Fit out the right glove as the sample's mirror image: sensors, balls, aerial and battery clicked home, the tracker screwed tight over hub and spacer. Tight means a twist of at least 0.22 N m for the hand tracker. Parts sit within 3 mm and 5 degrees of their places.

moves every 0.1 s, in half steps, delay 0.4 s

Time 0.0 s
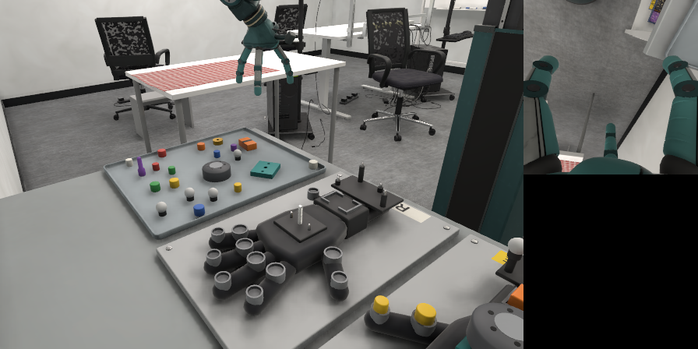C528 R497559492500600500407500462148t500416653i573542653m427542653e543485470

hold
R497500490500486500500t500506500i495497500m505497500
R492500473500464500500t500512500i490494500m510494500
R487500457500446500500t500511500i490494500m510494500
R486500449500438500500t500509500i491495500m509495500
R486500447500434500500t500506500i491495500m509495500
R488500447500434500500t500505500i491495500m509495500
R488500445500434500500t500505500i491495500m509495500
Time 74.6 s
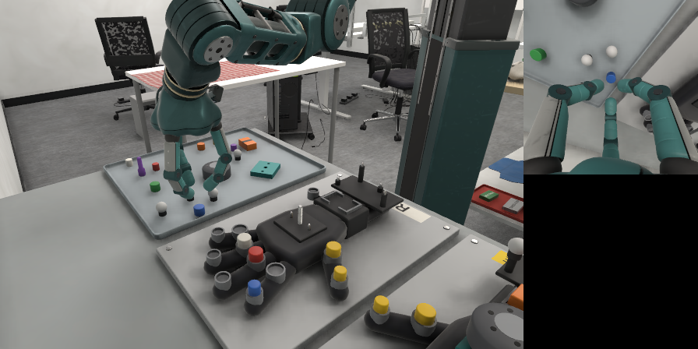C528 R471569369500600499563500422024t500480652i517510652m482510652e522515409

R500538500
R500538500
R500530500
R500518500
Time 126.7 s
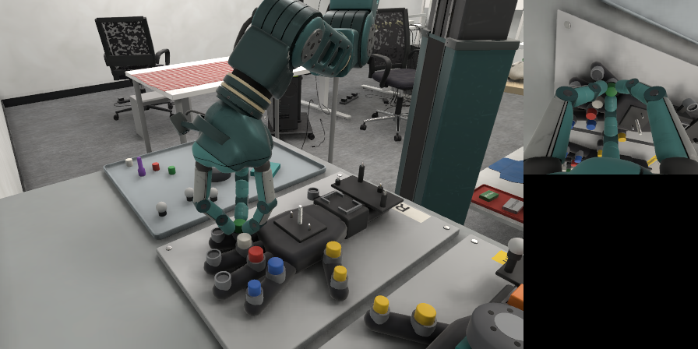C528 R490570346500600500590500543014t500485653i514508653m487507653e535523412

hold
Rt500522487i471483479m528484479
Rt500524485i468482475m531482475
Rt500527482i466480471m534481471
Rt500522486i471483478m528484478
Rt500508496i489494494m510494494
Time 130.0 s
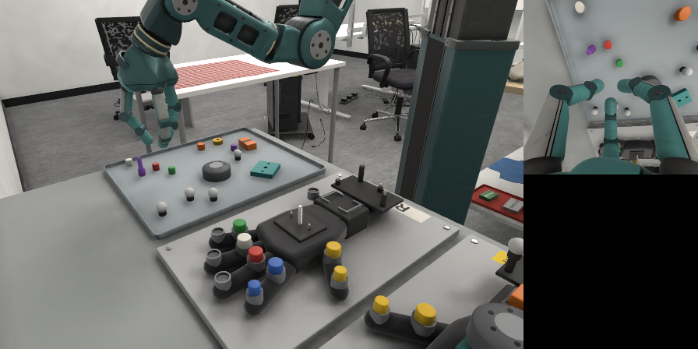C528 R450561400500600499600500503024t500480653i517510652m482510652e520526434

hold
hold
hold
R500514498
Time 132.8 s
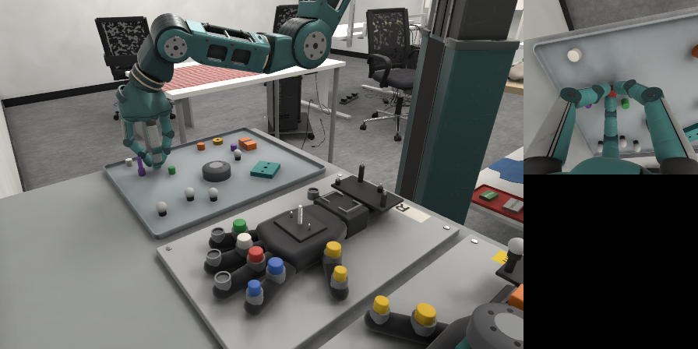C528 R442578410500600500600500495007t500491652i511506652m489507652e519527438

R550480404500474500500
R550486402500472500500
R548488403500472500500
R548492403500472498500
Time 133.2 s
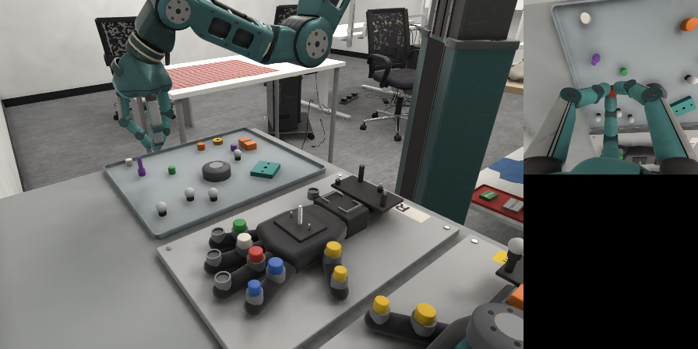C528 R448563399500600500600500505007t500491652i511506652m489507652e519526434

R550494404500472498500
R550494402498472500500
R550494402498470500500
R550496404498470500500
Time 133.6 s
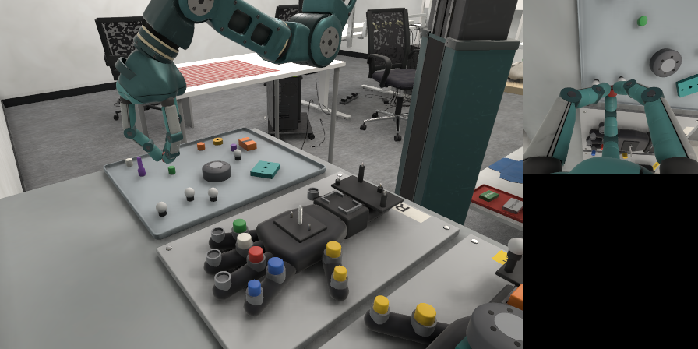C528 R458560378500600501597500525007t500491652i511506652m489507652e522524425

R548498403498472500500
R548500403500474500500
R548502403500474500500
R550506404498476500500
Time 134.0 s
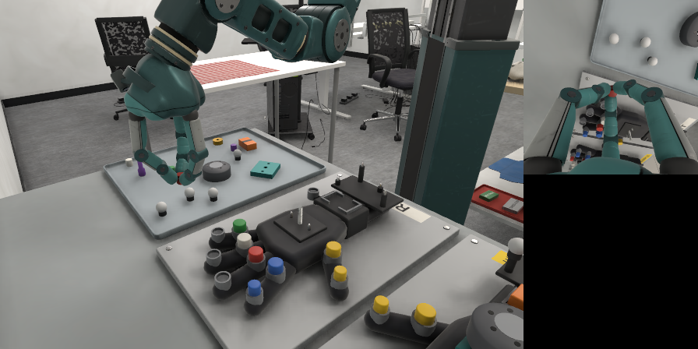C528 R469559357500600501589500546007t500491652i511506652m489507652e524521416

R543508415498480500500
R533512434498486500500
R521510460498492500500
R509504483
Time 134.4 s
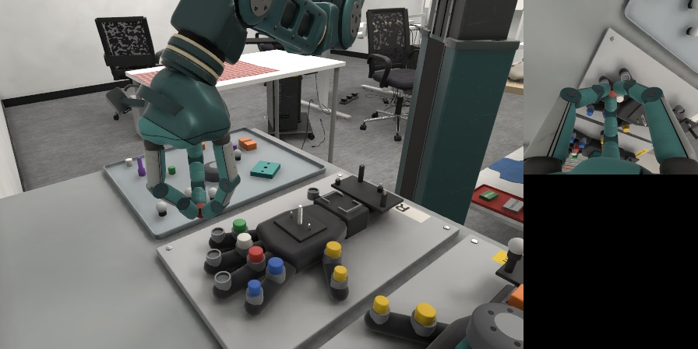C528 R480559336500600501578499562007t500491652i511506652m489507652e526514404

hold
hold
R500500502
Ri476487483m524488483
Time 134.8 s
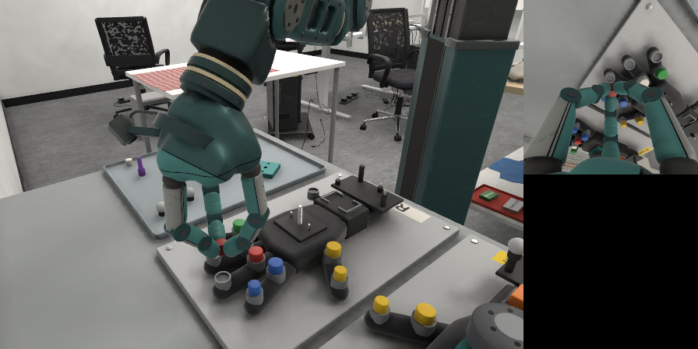C528 R486561323500600501572500569007t500491652i511506652m489507652e527506395

R498510500i476487483m524488483
R496526500i476487483m524488483
R496534500i476487483m524488483
R496534500i476487483m524488483
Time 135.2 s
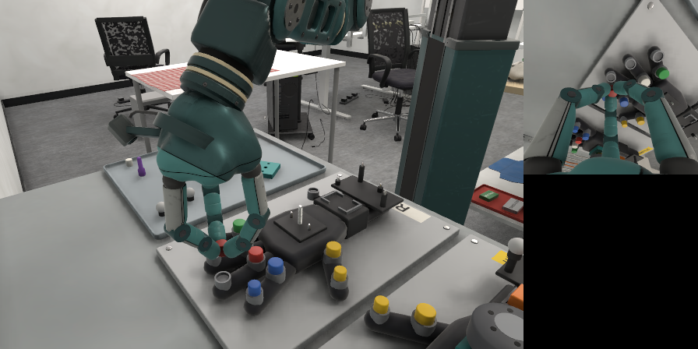C528 R486561323500600500572500569007t500491652i511506652m489507652e527506395

R498526500i476487483m524488483
R500516500i476487483m524488483
R500510500i475487483m524488483
R500510500i475488483m524488484
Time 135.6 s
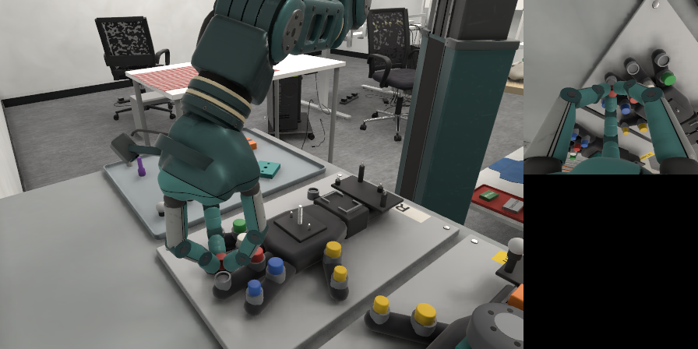C528 R486567323500600500572500569007t500491652i511506652m489507652e527505395

R500508500i475488483m524488484
Ri475488483m524488484
Ri475488483m524488484
Ri475488483m524488484
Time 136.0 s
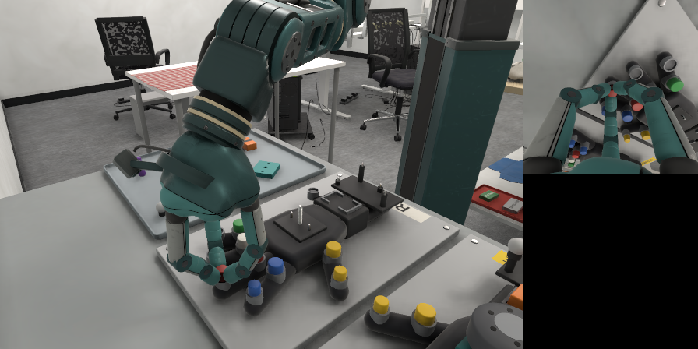C528 R486571323500600500572500569007t500491652i511506652m489507652e527504394

Ri475488483m524488484
R500512502t500526481i464481468m535481469
R502524504t500537468i455475447m545475448
R502536506t500537468i455475446m545475447
R503546508t500537467
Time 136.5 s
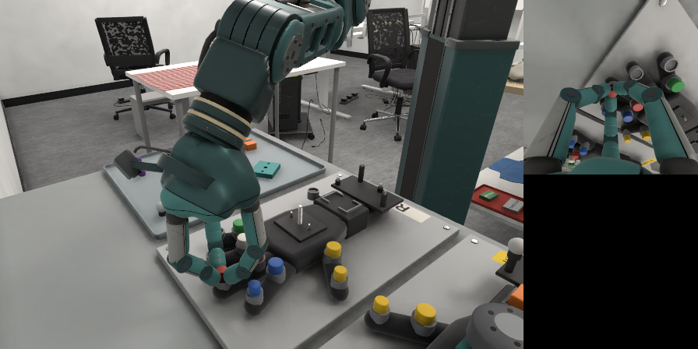C528 R486571323500600500572500569007t500491652i511506652m489507652e527504394

R503552508i455474447
R503556508
R502544506
R500520502
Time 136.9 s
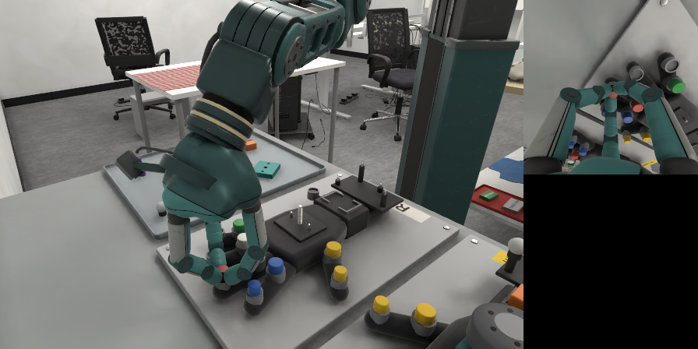C528 R486571323499600498572502569006t500493650i511506651m489506651e527504394

R498506500
R498500500
R500496502
hold
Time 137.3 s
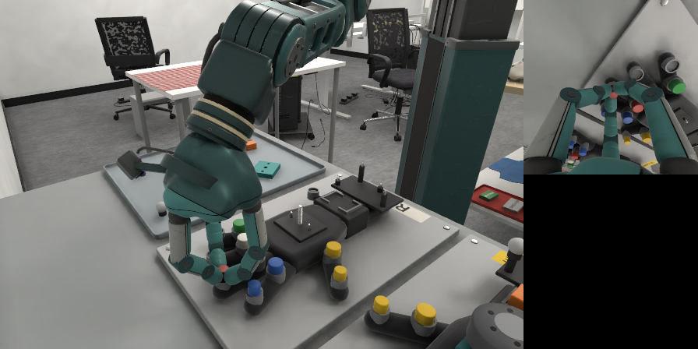C528 R486571323499600499572501569005t500493650i511506651m489506651e526503394

hold
hold
R500498500
hold
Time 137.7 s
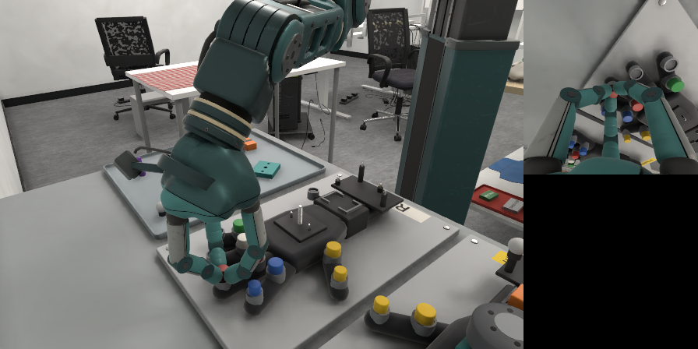C528 R486570323500600500572500569005t500493650i511506651m489506651e527505394

hold
hold
R500494500t500533473i458476455m542476456
R500490500t500528479i462478464m537478465
R500492500t500524483i467481471m533481472
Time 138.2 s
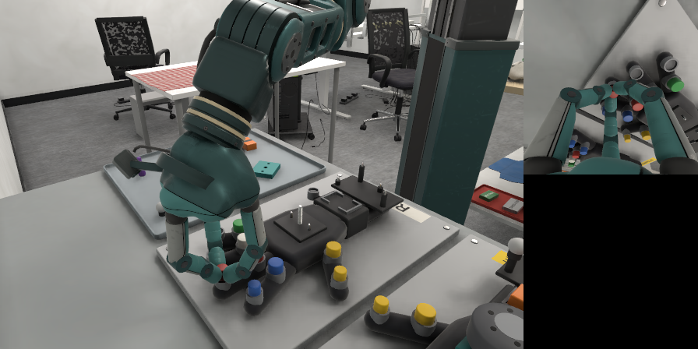C528 R486570323500600500572500569005t500493650i511506651m489506651e527504394

Rt500522486i469482475m530482476
Rt500521487i471483478m528484478
Rt500520488i473484480m527484480
Rt500519488i475485481m525485481
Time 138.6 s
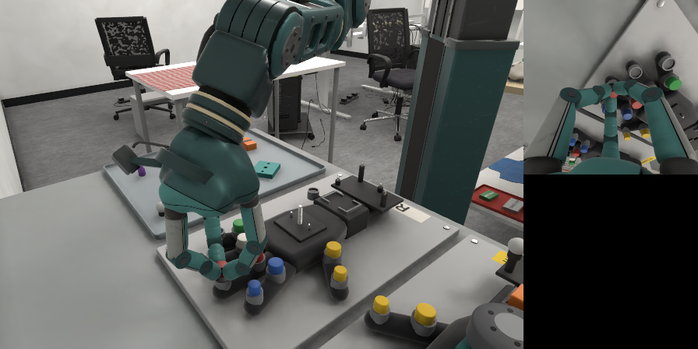C528 R486569323500600500572500569005t500493650i511506652m489506651e527505395

R500506500t500518489i475485482m525486482
R500512500i476486483m524486483
R500512500
R500510500m523486483
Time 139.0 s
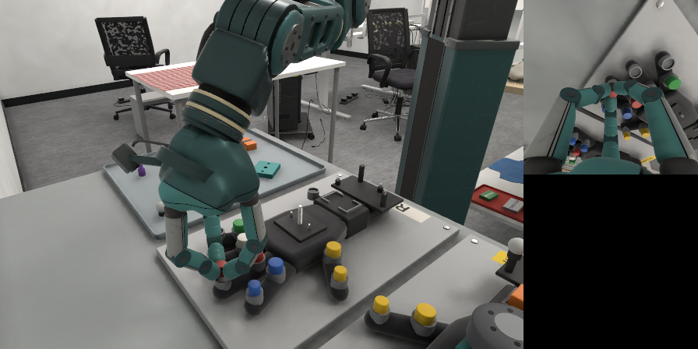C528 R486569323500600500572500569006t500492651i511506652m489507652e527505395

hold
R500506500
Ri477486484m523486484
hold
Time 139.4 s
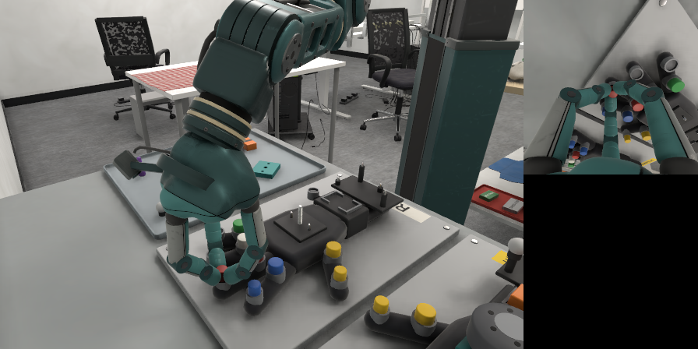C528 R486571323500600500572500569007t500492651i511507652m489507652e527504394

Rt500513493i482489489m518489489
Rt500505498i494496497m506496497
Rt500499500i501500500m499500500
hold
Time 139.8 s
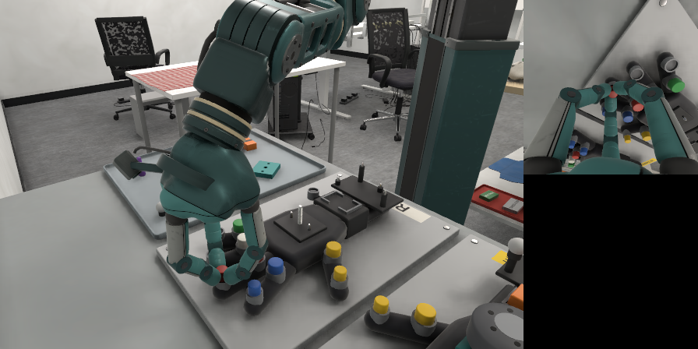C528 R486571323500600500572500569007t500492651i511507652m488507652e527504394

Rt500498500i501501500m499501500
R500506502t500498500i501501500m498501500
Rt500496500i503502500m497502500
Ri503502499
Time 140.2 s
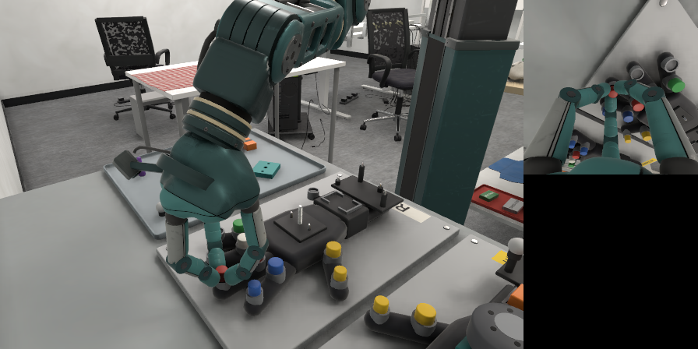C528 R486571323500600500572500569009t500491652i512507652m487507652e527504394

Rm497501499
Rt500498500i500500499m499500500
R500496500t500497500i500500501m501500500
R500480500t500497501
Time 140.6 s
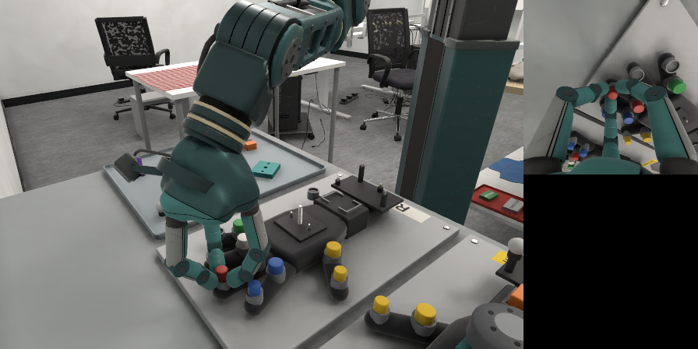C528 R486571323500600500572500569016t500487652i515509652m485509652e527504394

R500466500
R500474500
Rt500499500
hold
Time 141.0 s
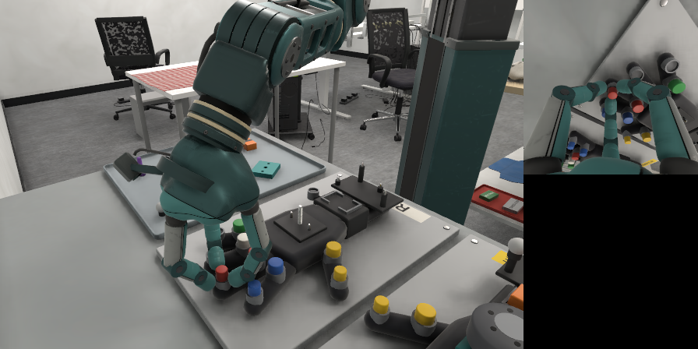C528 R486571323500600500572500569019t500484652i516509652m484509652e527504394

hold
Rt500505500i495497500m504498500
Rt500505500
Rt500505500i495497499
Rt500505500i495497499m504498500
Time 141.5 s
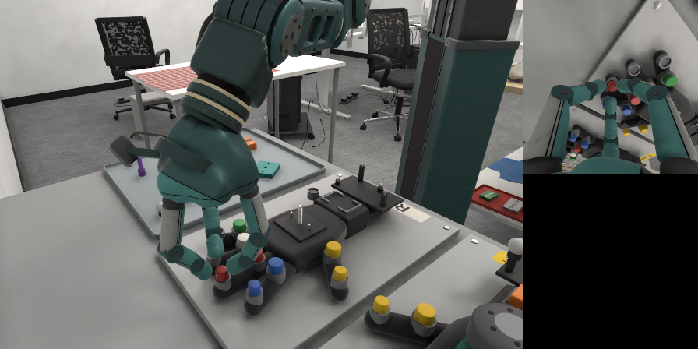C528 R486567323500600500572500569020t500482652i516509653m484509652e527505395

Rt500505500i495497500m504498500
Rt500505500m504498500
Rt500505500i496498500m504498500
Rt500505500i496497500m504498500
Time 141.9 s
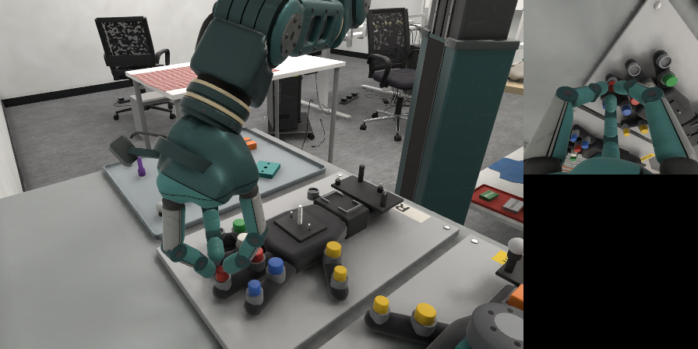C528 R486567323500600500572500569010t500487652i511507652m488507652e527505395

Rt500504500m504497500
R500504500t500504498i495497497m504498498
R500512500t500506497i493496496m506496497
R502522502
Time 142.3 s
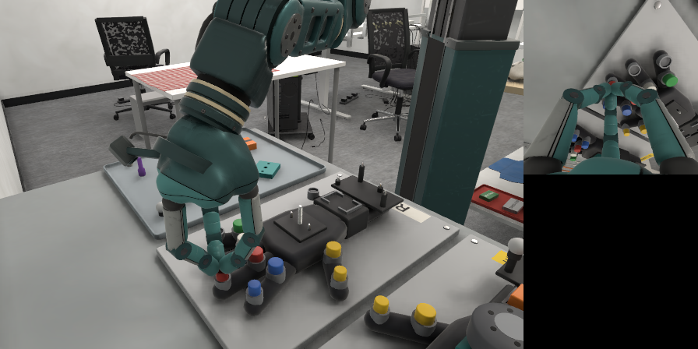C528 R486567323500600500572500569001t500492653i508504653m492505653e527505395

R502534504t500506497i492495496
R504544506
R504552506
R504556506
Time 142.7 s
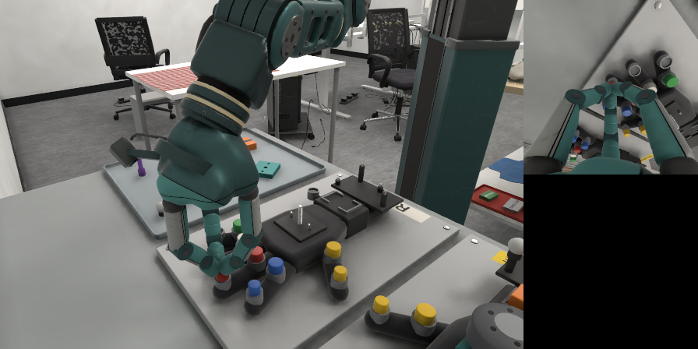C528 R486567323500600500572500569000t500493653i507504654m492504653e527504394

R504558506
hold
R502544504
R500524502
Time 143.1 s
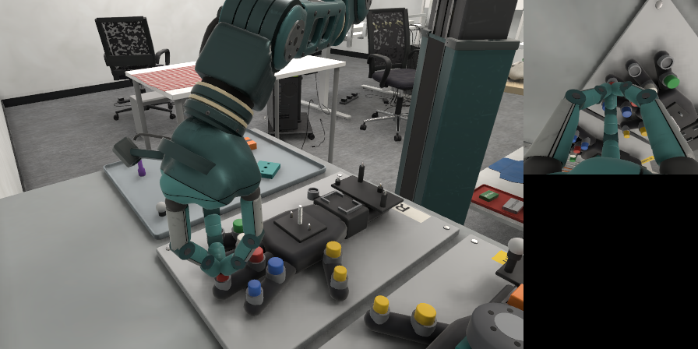C528 R486567323499600498572502569000t500494653i508504653m492505653e527504394

R500508500i493496497
R500498500t500505498
R500494500
hold
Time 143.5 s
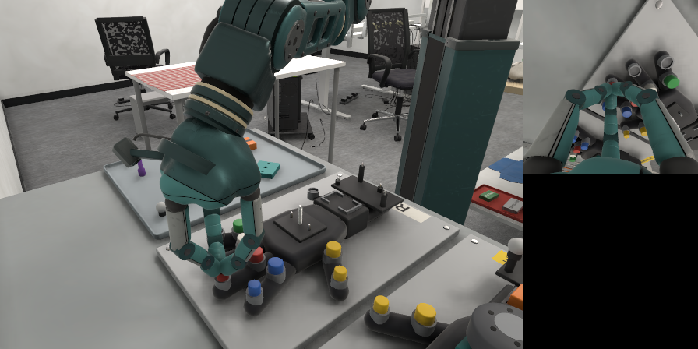C528 R486568323499600499572501569000t500494653i508504653m492505653e527504394

Rt500505497
hold
hold
Rt500503498i495497497m504498497
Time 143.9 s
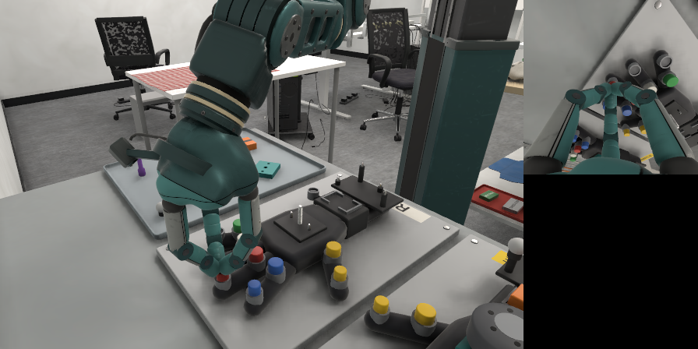C528 R486567323500600500572500569000t500493654i507504653m493504653e527505395

Rt500497498i501501498m499501498
Rt500490499i508505499m493504499
Rt500488500i510506500m491505500
Rt500491501
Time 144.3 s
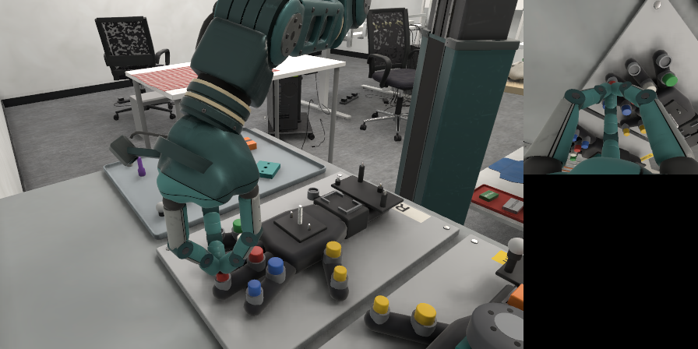C528 R486567323500600500572500569000t500493653i507504653m493504653e527505395

hold
Ri501501500
hold
R500506500t500501500i499499500
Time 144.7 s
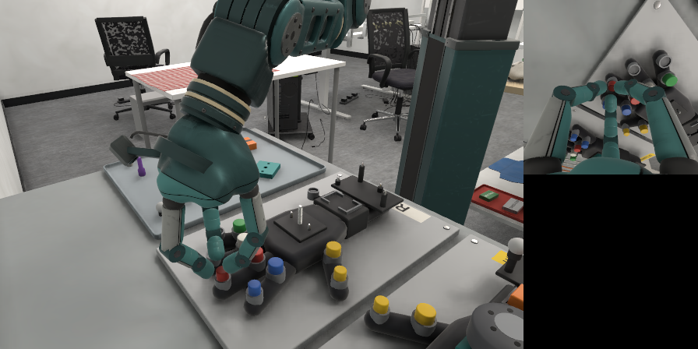C528 R486567323500600500572500569013t500484652i513507652m488507652e527505395

R500522500
R500524500
hold
R500502500
hold
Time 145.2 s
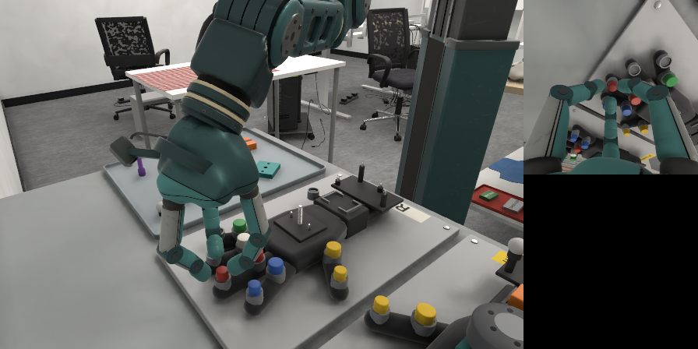C528 R486567323500600500572500569022t500481653i517510653m484509653e527505395

hold
Rt500506500i495497500m504497500
hold
Rt500506500i495497500m505497500
Rt500506500i499499500m502499500
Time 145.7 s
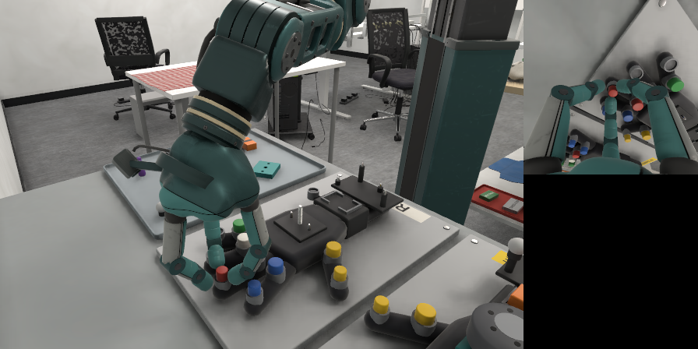C528 R486570323500600500572500569021t500481653i516509653m484509653e527504394

Rt500506500i499500499m500500499
Rt500506500
Rt500506496i489494494m510494495
Rt500517488i474485483m525486484
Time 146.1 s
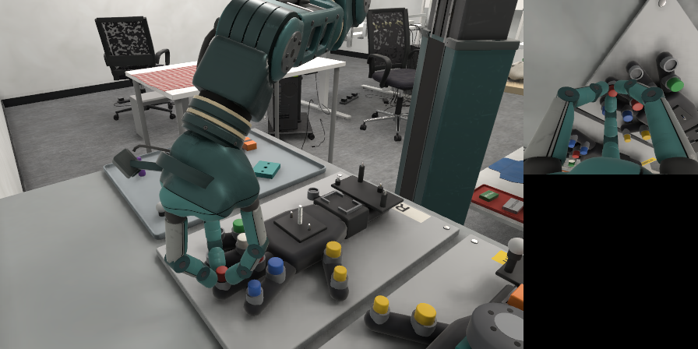C528 R486570323500600500572500569012t500488653i513507654m487508653e527504394

Rt500526480i464479470m536480471
Rt500528479i462479466m537479468
hold
R500496500t500525481
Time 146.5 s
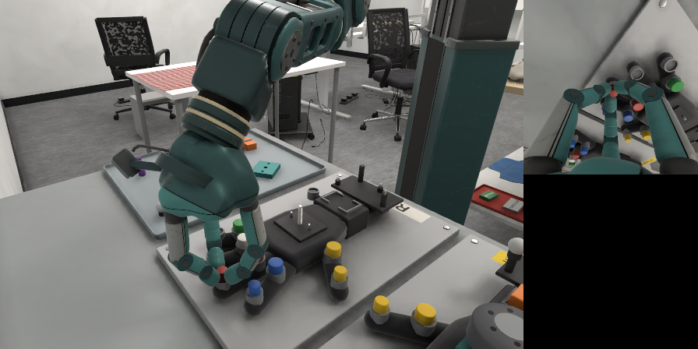C528 R485570323500600500572500569008t500492653i512507653m487507652e527504394

Rt500525482
Ri462479466
hold
R502498502
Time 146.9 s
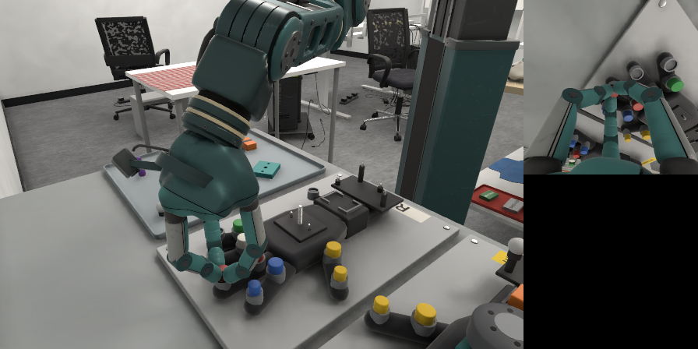C528 R485570323500600500572500569005t500494650i511506652m488507652e527504394

Ri462479466m537480468
Ri462480466m537480468
Rt500524483i462480466m537480468
Ri462480466m537480468
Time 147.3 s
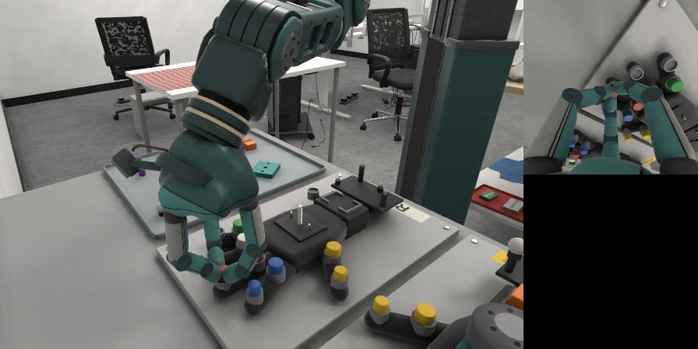C528 R485570323500600500572500569005t500494650i511506652m488507652e527504394

R500498502i462480466m538480468
Ri462480466m538480468
Ri462480466m538481468
R500498500i461480466m538481467
Ri461480466m538481467
Ri461480466m538481467
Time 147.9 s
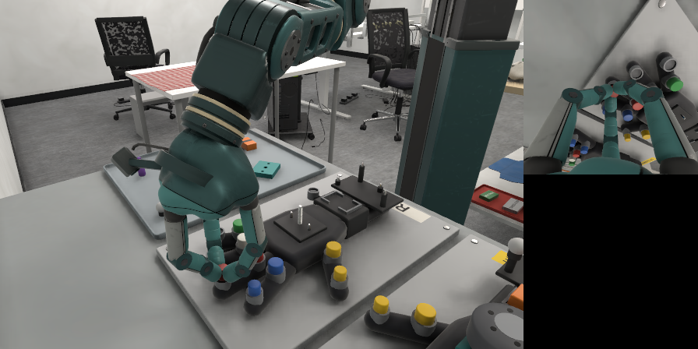C528 R485570323500600500572500569005t500494650i511506652m488507652e527504394

R500498500t500521486i465483471m535483473
R500494500t500519488i467484475m532485476
R500492500t500517489i468485477m531486478
Rt500516490i469486478m530487479
Ri470487479m529488480
Rt500515491i471488480m528488481
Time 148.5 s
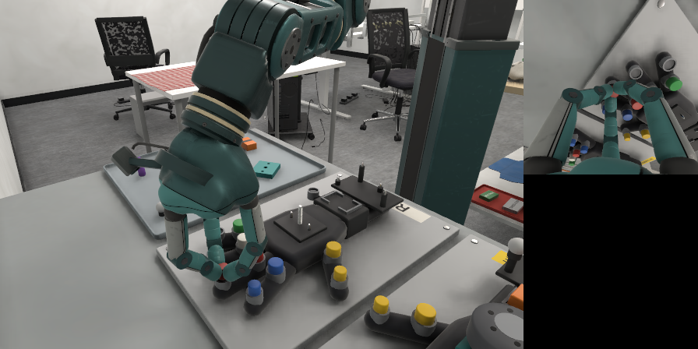C528 R485569323500600500572500569005t500494650i511506652m488507652e527504394

Ri471488480m528489482
Rt500514492i471488481m528489483
R500502500i471489481m527489483
R498506500i472489481m527489482
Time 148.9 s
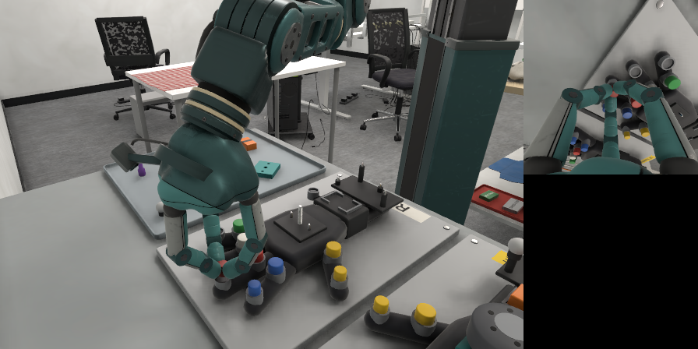C528 R486568323500600500572500569006t500494651i511507653m488507652e527505394

R498508500i472489481m528489482
R498510500t500514492i472489481m528489482
R500512500i472489481m527489482
R500508500i472489481m527489482
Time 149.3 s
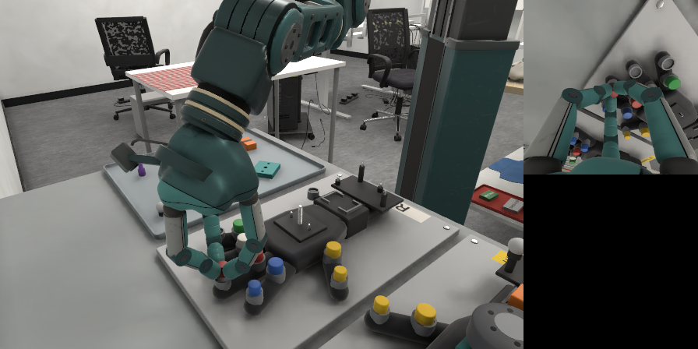C528 R485569323500600500572500569006t500493651i511507653m488507652e527504394

Ri472489482m527490483
Ri472489482m527490483
Ri472489482m527490483
Rt500513492i472489481m527490482
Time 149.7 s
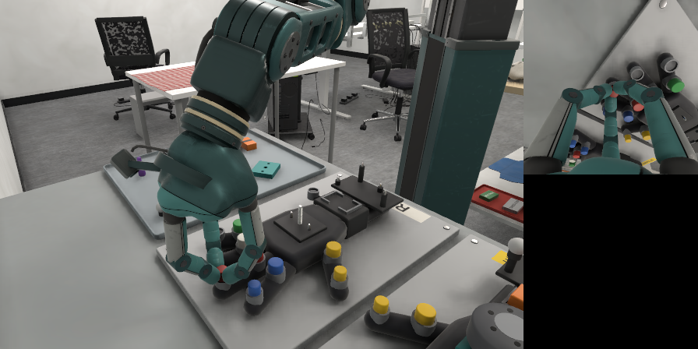C528 R485570323500600500572500569006t500493651i511507652m488507652e526504394

Rt500507496i485494492m515495492
Rt500501500i499500500m501500500
Rt500499500i501500500m499500500
Rt500499500i501501500m499501500
Rt500498499i501501499m499501499
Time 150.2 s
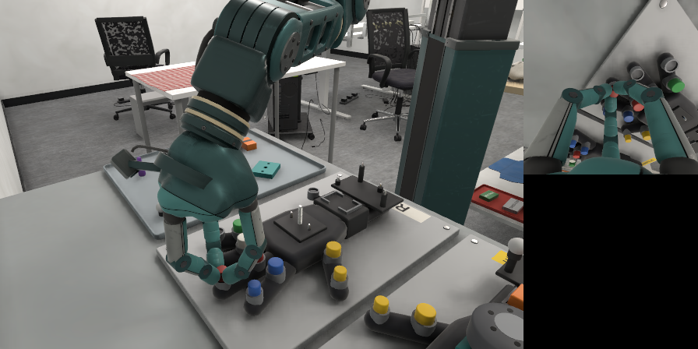C528 R485570323500600500572500569006t500493651i511507652m488507652e526503394

Rt500497499i502501499m499501499
Rt500492501i504502500m496502500
Rm496502500
R500500500t500494501i501501500m498501500
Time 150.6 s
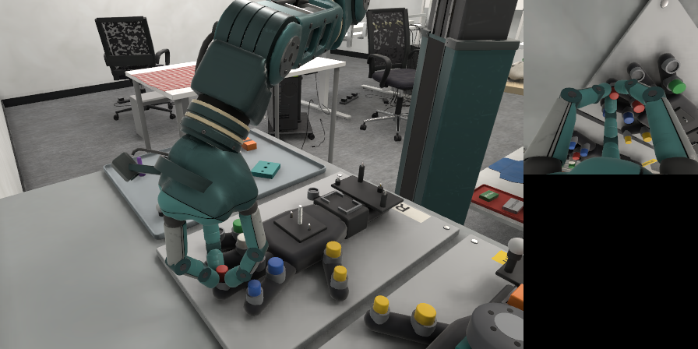C528 R485571323500600500572500569011t500491652i514508653m486508653e526503394

Rm501499500
R500490500
R500472500
R500470500
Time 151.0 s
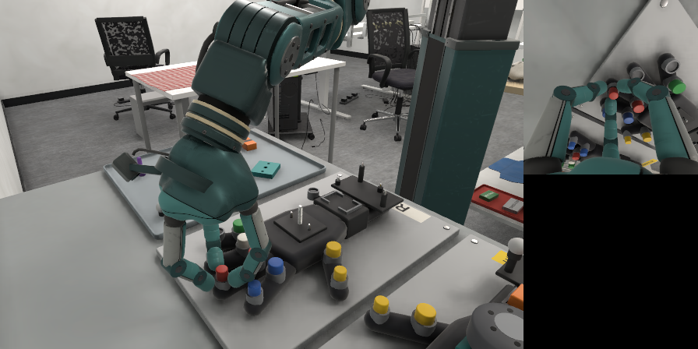C528 R485571323500600500572500569021t500484652i517510653m482510652e526504394

R500484502
hold
R500500500
hold
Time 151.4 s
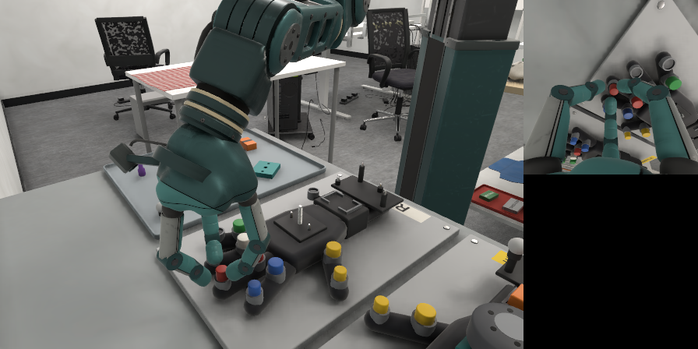C528 R485568323500600500572500569021t500482652i517510652m484509652e527504394

Rt500504500i496498500m503498500
hold
Rt500504500i496497500m504498500
Rt500504500i495497500m504498500
Rt500504500m504498500
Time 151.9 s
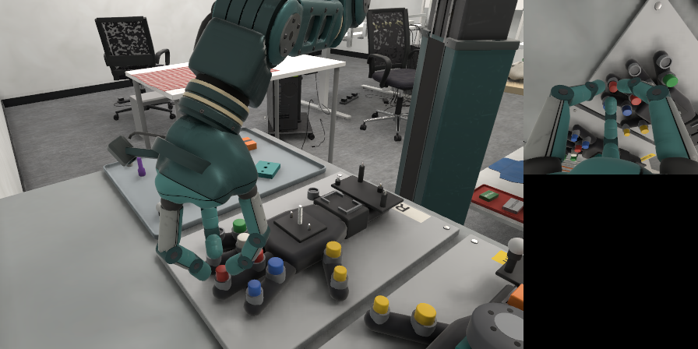C528 R485567323500600500572500569021t500482652i516510652m484509652e527504394

Rt500504500i495497500m504498500
Rt500504500i495497500m504498500
Rt500504500i495497500m504498500
Rt500505500m504498500
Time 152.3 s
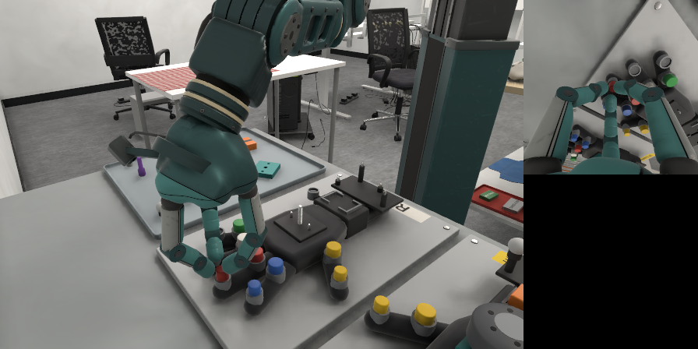C528 R485567323500600500572500569009t500488652i511506653m488507652e527504394

Ri497498499m505497500
R500502500t500504498i493496496m505497497
R500504500t500505497i492495496m506496496
R500512500
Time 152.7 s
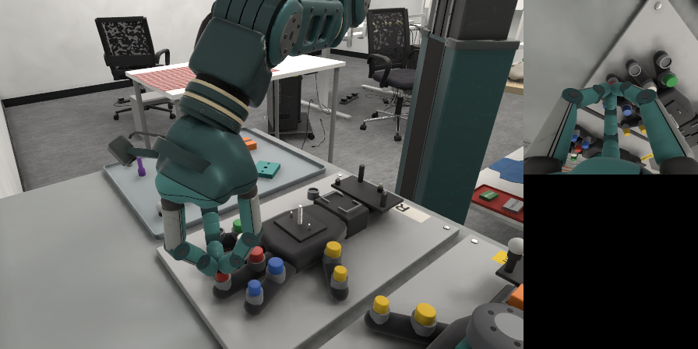C528 R485567323500600500572500569001t500491653i507504653m492505653e527504394

R502524502
R504536504
R504548506
R504556506
